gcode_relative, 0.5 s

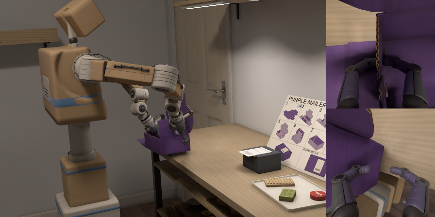R 429 -160 929, 31 47 -83, 14 -88 -45, 40, tips 0 -29 130, 0 28 130. L 450 102 842, 52 -3 -85, -5 -100 1, 0, tips 0 10 128, 0 -5 129. Base. Camera -340 -1933 1458, 36 91 -19, 93 -37 -6

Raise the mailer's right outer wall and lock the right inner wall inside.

T1 G91 G1 X16.2 Y40.7 Z-24.7 A-2.1 B-5.4 C-0.6 S41.1
